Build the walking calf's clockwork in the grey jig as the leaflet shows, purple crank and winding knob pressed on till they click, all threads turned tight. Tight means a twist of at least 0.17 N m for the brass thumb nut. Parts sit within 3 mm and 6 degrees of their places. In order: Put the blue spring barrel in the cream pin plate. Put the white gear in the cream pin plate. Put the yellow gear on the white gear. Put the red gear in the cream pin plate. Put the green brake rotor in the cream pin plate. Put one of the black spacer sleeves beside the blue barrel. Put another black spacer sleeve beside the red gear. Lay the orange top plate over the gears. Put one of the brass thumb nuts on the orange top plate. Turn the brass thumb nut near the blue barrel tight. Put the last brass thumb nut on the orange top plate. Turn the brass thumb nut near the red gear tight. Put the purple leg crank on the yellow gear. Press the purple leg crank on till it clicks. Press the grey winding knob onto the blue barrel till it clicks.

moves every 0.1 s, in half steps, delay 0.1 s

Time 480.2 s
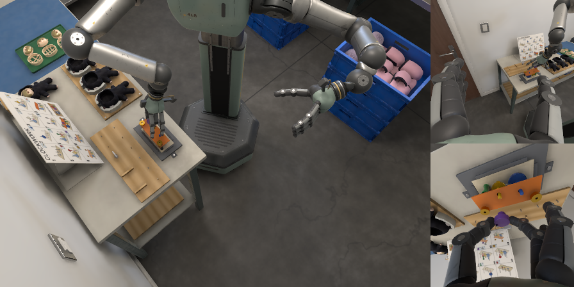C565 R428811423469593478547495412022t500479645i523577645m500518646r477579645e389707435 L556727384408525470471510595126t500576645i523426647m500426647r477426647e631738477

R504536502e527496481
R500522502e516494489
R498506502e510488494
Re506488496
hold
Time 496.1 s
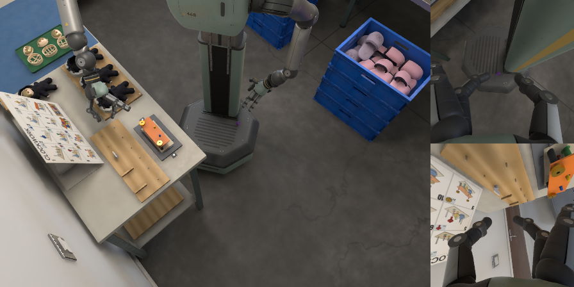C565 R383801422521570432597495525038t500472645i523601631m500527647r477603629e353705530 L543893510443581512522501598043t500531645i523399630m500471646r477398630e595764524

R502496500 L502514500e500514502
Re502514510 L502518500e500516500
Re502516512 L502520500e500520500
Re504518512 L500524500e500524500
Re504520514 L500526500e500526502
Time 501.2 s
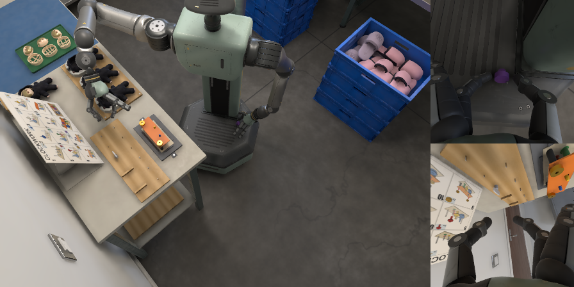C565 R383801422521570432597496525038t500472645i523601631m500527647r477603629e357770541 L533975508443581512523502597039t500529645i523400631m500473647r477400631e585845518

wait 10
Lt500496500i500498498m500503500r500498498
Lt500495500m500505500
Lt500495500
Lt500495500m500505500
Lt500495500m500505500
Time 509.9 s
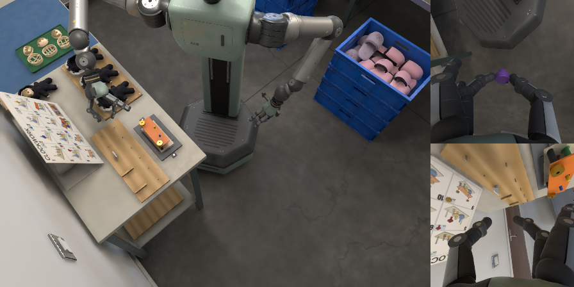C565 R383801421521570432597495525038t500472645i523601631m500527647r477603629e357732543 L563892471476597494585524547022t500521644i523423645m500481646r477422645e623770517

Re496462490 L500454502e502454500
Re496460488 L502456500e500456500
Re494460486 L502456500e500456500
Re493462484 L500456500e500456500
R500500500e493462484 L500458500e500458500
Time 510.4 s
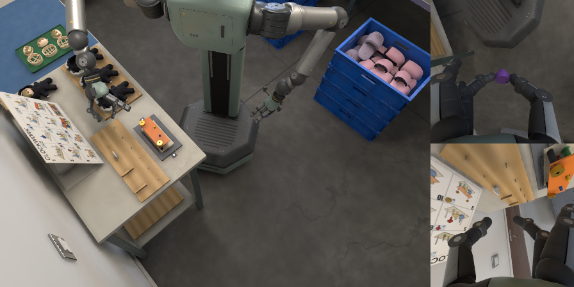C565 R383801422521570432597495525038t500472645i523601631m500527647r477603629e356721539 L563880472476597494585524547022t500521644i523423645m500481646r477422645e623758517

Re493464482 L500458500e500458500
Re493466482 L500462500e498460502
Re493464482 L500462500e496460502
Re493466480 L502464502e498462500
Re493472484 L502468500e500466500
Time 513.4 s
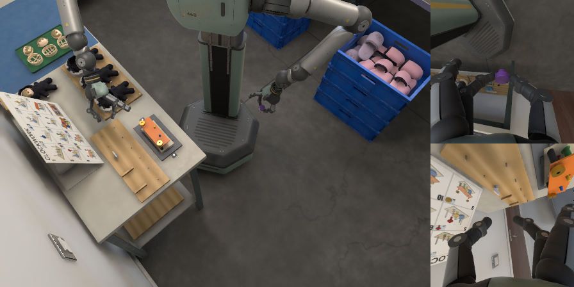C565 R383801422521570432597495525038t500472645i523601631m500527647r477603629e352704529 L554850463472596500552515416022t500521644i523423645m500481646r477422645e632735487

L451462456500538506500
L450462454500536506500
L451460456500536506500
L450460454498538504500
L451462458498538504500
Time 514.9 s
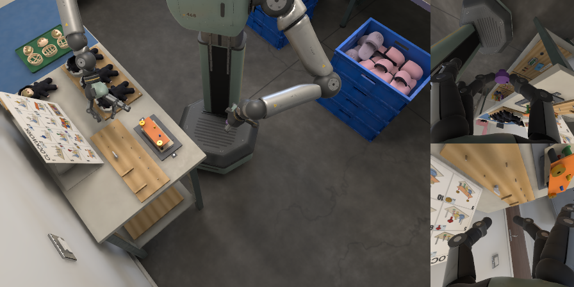C565 R383801421521570432597495525038t500472645i523601631m500527647r477603629e353704529 L511821424476593528447512416022t500521644i523423645m500481646r477422645e594749420

L441488458498538506500e422468433
L441492458498538506500e418464437
L439496456498536504500e412458441
L439500458498536504500e408454447
L437504460498538506500e404450453
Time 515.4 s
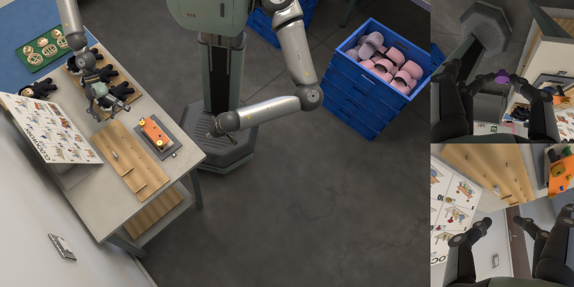C565 R383801421521570432597495525038t500472645i523601631m500527647r477603629e353703529 L494819412484592535421509440022t500521644i523423645m500481646r477422645e572738403

L437506460498538506500e397450461
L439506460498536504500e391448472
L437508458496536504500e383448482
L437512458496536506500e378452492
L439514462498534506500e374462506
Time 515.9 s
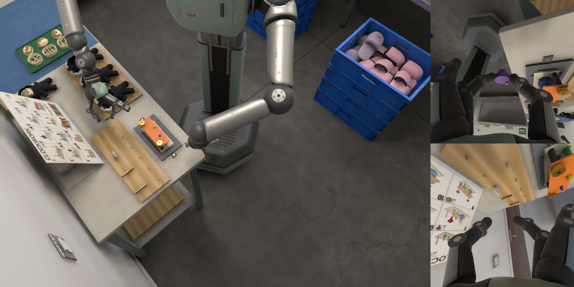C565 R383801421521570432597495525038t500472645i523601631m500527647r477603629e353703529 L477821400493592538404504472022t500521644i523423645m500481646r477422645e541724396

L449528468498530504500e383486524
L465542477498522502500
L484546489498510502500
L496538496
L504520500
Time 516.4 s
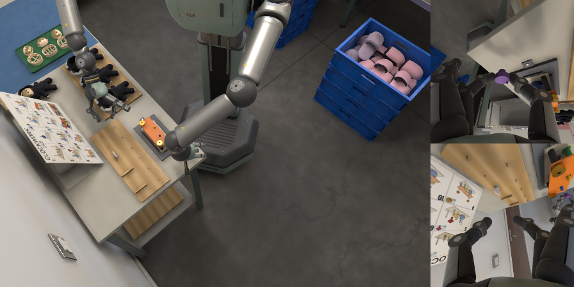C565 R383801421521570432597495525038t500472645i523601631m500527647r477603629e353703529 L466830393499592538400502491022t500521644i523423645m500481646r477422645e521725402

L506506504
L504500504498500500500
hold
hold
hold
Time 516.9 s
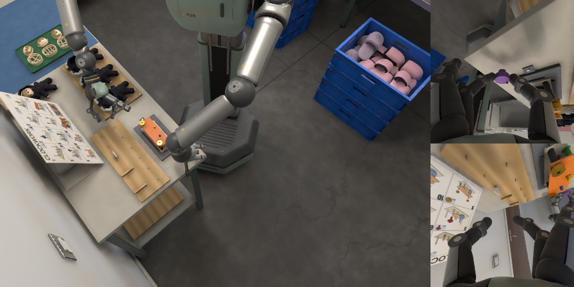C565 R383801421521570432597495525038t500472645i523601631m500527647r477603629e353703529 L466833393498593538400502491022t500521644i523423645m500481646r477422645e520727402

hold
hold
hold
L504496504
hold
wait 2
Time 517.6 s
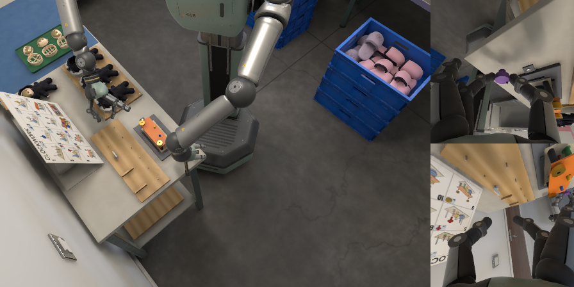C565 R383801421521570432597495525038t500472645i523601631m500527647r477603629e353703529 L467833393498593537400502491022t500521644i523423645m500481646r477422645e521726402

L502502500504502502500
L500508498506504504500
L498514500
L500520500
L502520502
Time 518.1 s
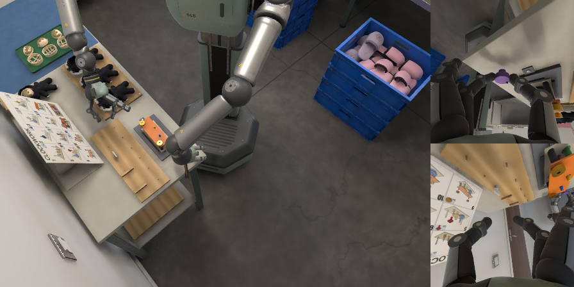C565 R383801421521570432597495525038t500472645i523601631m500527647r477603629e353703529 L466835393498592540400500493022t500521644i523423645m500481646r477422645e516729405

L504516502
L504508504
L502502504
hold
hold
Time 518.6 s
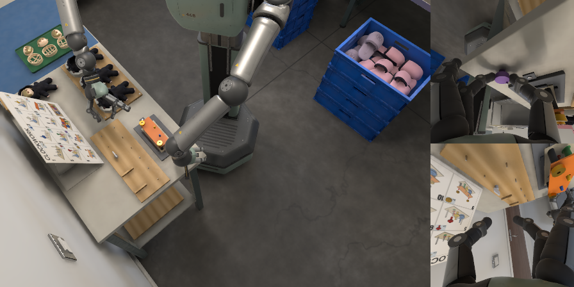C565 R383801421521570432597495525038t500472645i523601631m500527647r477603629e353703529 L466839393498592540400500493022t500521644i523423645m500481646r477422645e515731407

L504498502
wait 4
Lt500494498m500509497
Lt500498499m500503499
Lt500501500m500499500
hold
Lt500501500m500499500
Lt500501500
Lt500503500m500497500
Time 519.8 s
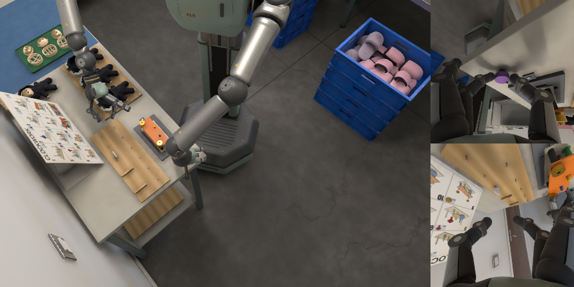C565 R383801421521570432597495525038t500472645i523601631m500527647r477603629e353703529 L466839393498592540400500493026t500523644i523423645m500479646r477422645e515731407

Lt500507500i500492496m500493500r500492496
Lt500507500i500483491m500493500r500486493
Lt500506500i500485492r500486492
Li500487491m500497500r500487491
Li500489492r500488491
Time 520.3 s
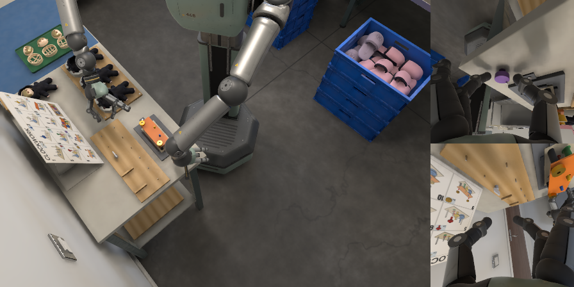C565 R383801421521570432597495525038t500472645i523601631m500527647r477603629e353703529 L466839393498592540400500493040t500530644i523408638m500472646r477409638e515731407

Li500491493
Lr500494495
Li500498498
L504496504t500501500i500498498m500499500
L504478504r500499499
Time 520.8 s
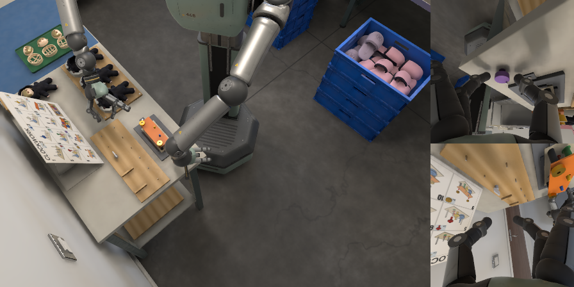C565 R383801421521570432597495525038t500472645i523601631m500527647r477603629e353703529 L466839393498592540400500493042t500531644i523400631m500471646r477398630e515731407

R506498500 L506454502
R524502495502496502500 L514430506502498500500
R544508487506494504500 L528420511502496500500
R567514478508492506500 L559438518500490500500
R585518473510488506500 L587462527500484500500
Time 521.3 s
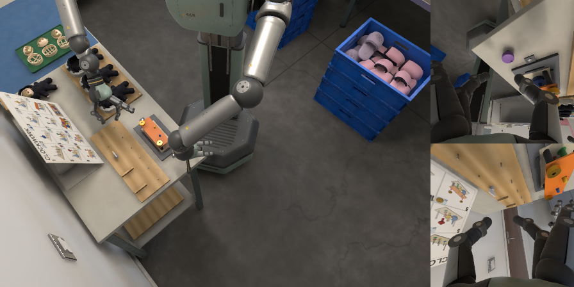C565 R391803419522573435596496529038t500472645i523601631m500527647r477603629e351706523 L472823395496592540401501489044t500531644i523399631m500470646r477398629e533721397

R593520471512488506500 L601476533502482500500
R597520469512488506500 L603480535502482500500
R597522471512486506500e503532396 L603484537502482500500
R593520471512486506500e510530392 L599484537502484500500
R593520469512488506500e518534389 L601484535500484500500
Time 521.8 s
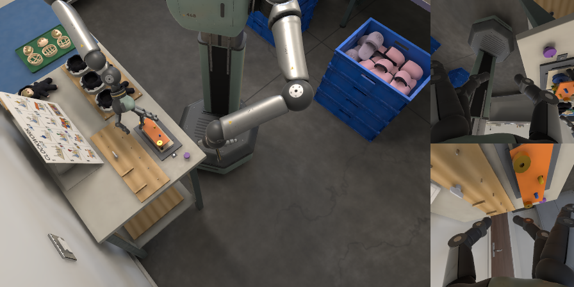C565 R417809410526581447591497540038t500472645i523601631m500527647r477603629e352715498 L499817404489592539404501472044t500531644i523399631m500470646r477398629e570720397

R597524471512488506500e526532385 L603484535500482500500
R597522469512486506500 L603486535502482500500
R599522469512486506500 L605484535502482500500
R595524469512488506500 L603484533502482500500
R595524471512488506500 L601484535500482500500
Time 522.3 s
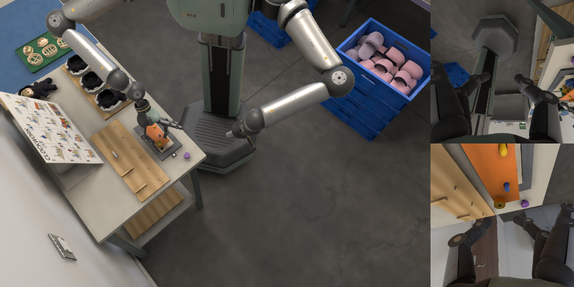C565 R443817402527588460586497551038t500472645i523601631m500527647r477603629e363724468 L527813413482592536410500456044t500531644i523399631m500470646r477398629e602716410

R595522471512486506500e575520396 L601484535500482500500
R591526471512486504500e579516405 L599484535500482500500
R577542475510490504500 L599484535502482500500
R556554484506494504500 L593486533502484500500
R528554495504496502500 L577486528500486500500
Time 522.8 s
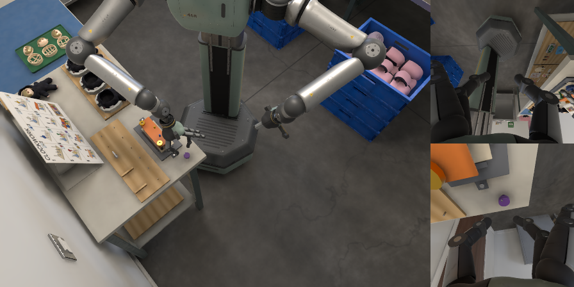C565 R464826396527592471581495559038t500472645i523601631m500527647r477603629e379729448 L551810421476591533418500442044t500531644i523399631m500470646r477398629e622711429

R504542500 L553488520500490498500
R496524502 L526494513
L506498506
R498500502 L500500502500500500500
hold
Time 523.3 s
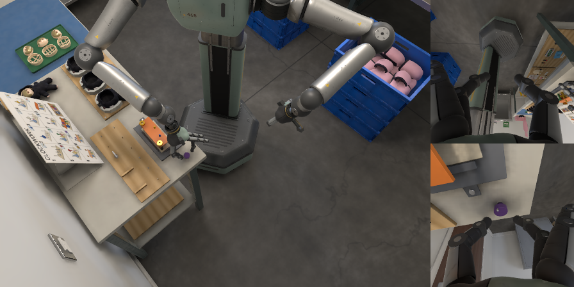C565 R466833395527592472580494560038t500472645i523601631m500527647r477603629e385734446 L561808424475591532422500437044t500531644i523399631m500470646r477398629e630708443

L500498502
hold
R498498502
hold
hold
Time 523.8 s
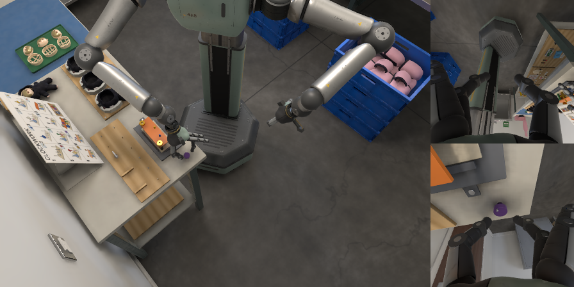C565 R466833395527592472580495560038t500472645i523601631m500527647r477603629e385734446 L561808424475591532422500437044t500531644i523399631m500470646r477398629e630708443

hold
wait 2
R496498504 L496498502
L494498502
hold
hold
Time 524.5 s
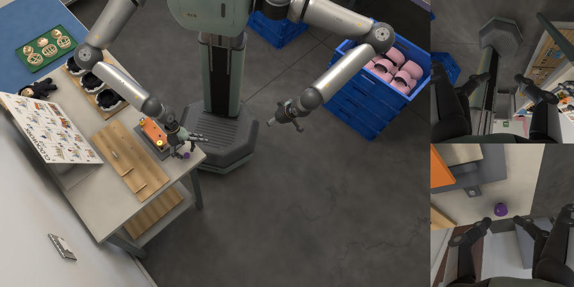C565 R466833395527592472580495560038t500472645i523601631m500527647r477603629e385734446 L561808424475591532422500437044t500531644i523399631m500470646r477398629e630708442

hold
R498512504
R496524504
R496528502
R498522502
R500512502
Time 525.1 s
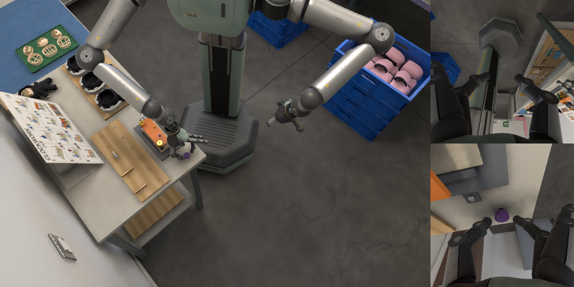C565 R465837395527592473580495560038t500472645i523601631m500527647r477603629e385737447 L561808424475591532422500437044t500531644i523399631m500470646r477398629e630708442

Rt500502500i500502498m500498500
Rt500505500m500495500
Rm500495500
R498500502500502500500t500505500m500495500
Rt500505500m500495500
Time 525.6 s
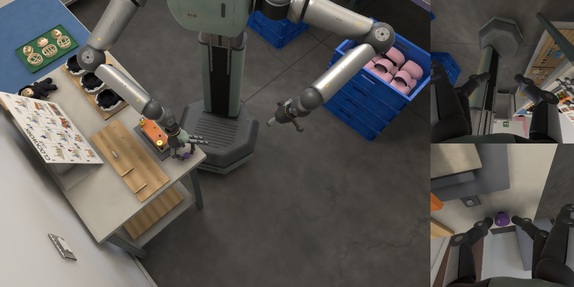C565 R465839395527592472580495560030t500475645i523600631m500523647r477603629e386738447 L561808424475591532422500437044t500531644i523399631m500470646r477398629e630708442

Rt500505500m500495500
Rt500505500m500495500
Rt500504498i500502498m500493497r500499501
Rt500509496i500499501m500486494r500496503
Rt500512495i500495504m500480491r500493506
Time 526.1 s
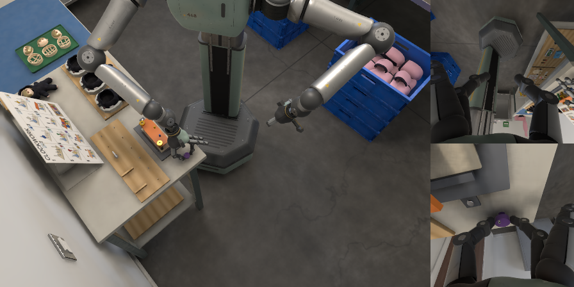C565 R465839395527592472580495559024t500479645i523600631m500520647r477603629e386738447 L561808424475591532422500437044t500531644i523399631m500470646r477398629e630708442

Ri500493505
Rt500513496i500493505m500481493r500494505
Ri500493505r500494505
R500496502i500493504r500493505
R498484502i500493504
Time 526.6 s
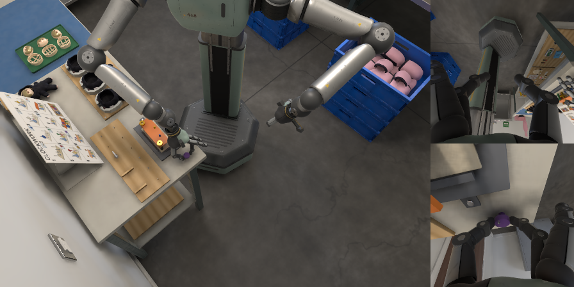C565 R465839395527592472580495559022t500479645i523591639m500519646r477594637e386738447 L561808424475591532422500437044t500531644i523399631m500470646r477398629e630708442

R498470504
R496452504i500494503e486472496
R490438508500502500500i500494503e480464499
R471430523500510500500e462462515
R451436542500516500500i500496502r500503498e449466534
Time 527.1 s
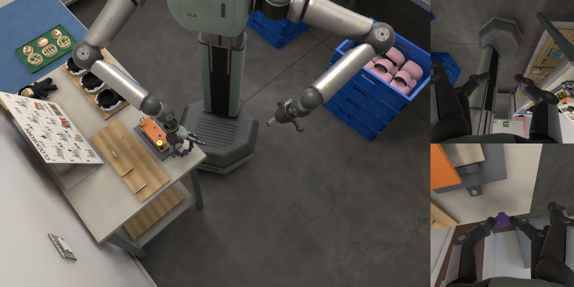C565 R464830396526592472581495559022t500480645i523582643m500519646r477586642e383732447 L561808424475591532422500437044t500531644i523399631m500470646r477398629e630708442

R436448554500522500500e444470548
R428460562500524500500e444474558
R424466565500524502500
R424466565502526502500
R424466563502526502500
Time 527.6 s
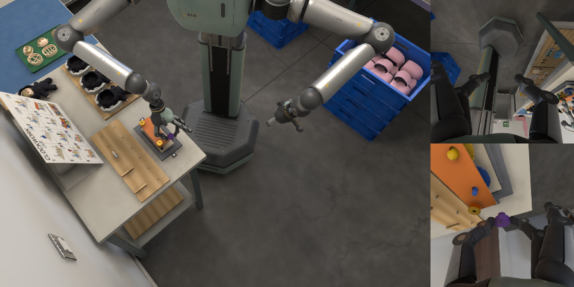C565 R445815411519592467592495539022t500480645i523578645m500519646r477586642e364723465 L561808424475591532422500437044t500531644i523399631m500470646r477398629e630708442

R428472560500526502500
R442496550500520500500
R459522535500514500500
R477534519
R492534506
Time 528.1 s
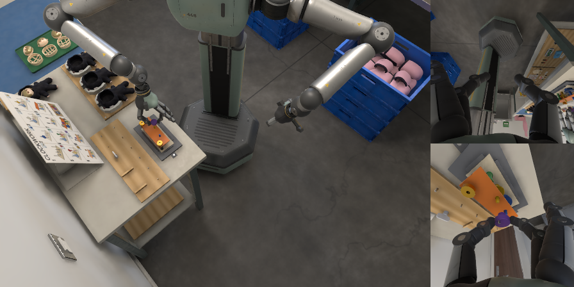C565 R430813423512593464597496522022t500480645i523578645m500519646r477586642e357721479 L561808424475591532422500437044t500531644i523399631m500470646r477398629e630708442

R500520502
L500500502
R500500502500500500500
hold
hold
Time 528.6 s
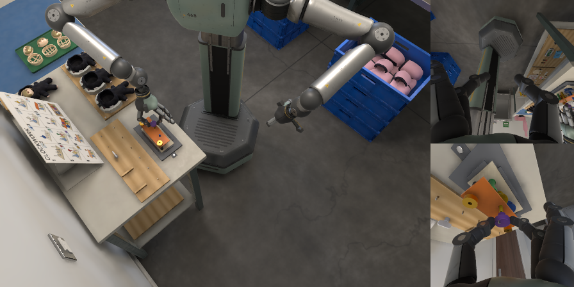C565 R430818424512593465598496521022t500480645i523578645m500519646r477587642e357723481 L561808424475591532422500437044t500531644i523399631m500470646r477398629e630708442

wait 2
R500508500500502500500e500500494
R498514500500502498500e502500496
R498510500
hold
R500500502
